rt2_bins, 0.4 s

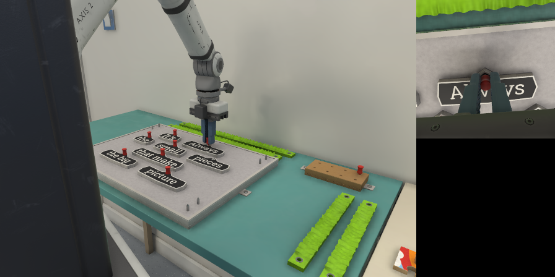R 304 -524 849, 0 0 -100, -97 -24 0, 12. Base. Camera -386 -16 1183, 75 -55 -36, -59 -81 0

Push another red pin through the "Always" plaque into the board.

0 128 128 118 128 128 128 255 128 128 128
